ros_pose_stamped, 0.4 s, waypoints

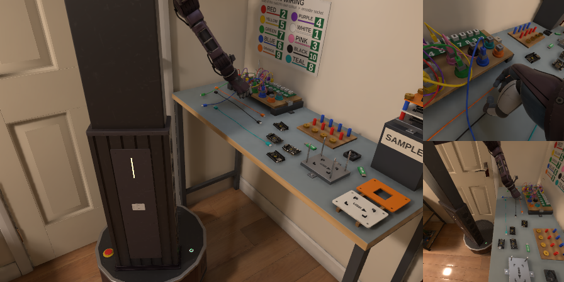R 282 -428 855, 48 -8 -87, -52 -83 -21, 12, tips 15 22 90, 15 56 91, 5 37 62, -8 34 56, -18 33 50. Base. Camera -1058 -228 1446, 85 -4 -53, -4 -100 1
pose: {position: {x: 0.2823, y: -0.4277, z: 0.8548}, orientation: {x: -0.922, y: 0.291, z: -0.251, w: 0.037}}
gripper: {position: 0.0116}
thumb: {thumb_x: 0.0147, thumb_y: 0.0222, thumb_z: 0.0904}
index: {index_x: 0.0147, index_y: 0.0562, index_z: 0.0911}
middle: {middle_x: 0.0050, middle_y: 0.0367, middle_z: 0.0621}
ring: {ring_x: -0.0080, ring_y: 0.0338, ring_z: 0.0556}
little: {little_x: -0.0181, little_y: 0.0326, little_z: 0.0497}
base: {forward: 0.0000, left: 0.0000, turn_left: 0.000}

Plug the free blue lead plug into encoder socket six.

pose: {position: {x: 0.2931, y: -0.3725, z: 0.8502}, orientation: {x: -0.905, y: 0.397, z: -0.052, w: 0.144}}
gripper: {position: 0.0117}
thumb: {thumb_x: 0.0147, thumb_y: 0.0221, thumb_z: 0.0904}
index: {index_x: 0.0147, index_y: 0.0562, index_z: 0.0910}
middle: {middle_x: 0.0047, middle_y: 0.0369, middle_z: 0.0619}
ring: {ring_x: -0.0081, ring_y: 0.0335, ring_z: 0.0553}
little: {little_x: -0.0179, little_y: 0.0326, little_z: 0.0490}
base: {forward: -0.0001, left: 0.0001, turn_left: 0.000}
